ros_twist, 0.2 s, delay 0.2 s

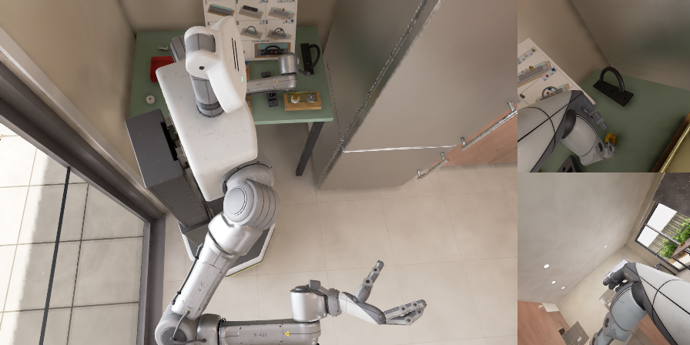R 313 -532 469, 96 24 13, 18 -91 37, 104, tips 9 -10 133, 25 112 135, 7 113 135, -11 113 131. L 528 398 42, 1 -1 -100, -60 -80 0, 15, tips 15 -28 134, 17 -70 135, 7 -48 67, -11 -47 60. Base. Camera -22 -415 1263, 16 32 -93, 92 -39 2

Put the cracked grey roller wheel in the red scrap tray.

right_twist: {linear: {x: -0.004, y: 0.002, z: 0.002}, angular: {x: 0.00, y: 0.00, z: 0.00}}
right_gripper: {position: 0.104}
right_thumb: {thumb_x: 0.000, thumb_y: 0.000, thumb_z: 0.000}
right_index: {index_x: 0.000, index_y: 0.000, index_z: 0.000}
right_middle: {middle_x: 0.000, middle_y: 0.000, middle_z: 0.000}
right_ring: {ring_x: 0.000, ring_y: 0.000, ring_z: 0.000}
left_twist: {linear: {x: 0.043, y: -0.205, z: 0.071}, angular: {x: -0.54, y: -0.44, z: -0.73}}
left_gripper: {position: 0.031}
left_thumb: {thumb_x: 0.001, thumb_y: 0.005, thumb_z: 0.000}
left_index: {index_x: 0.001, index_y: -0.007, index_z: 0.000}
left_middle: {middle_x: 0.000, middle_y: 0.000, middle_z: 0.025}
left_ring: {ring_x: 0.000, ring_y: 0.003, ring_z: 0.017}
cmd_vel: {linear: {x: 0.000, y: 0.000}, angular: {z: 0.00}}
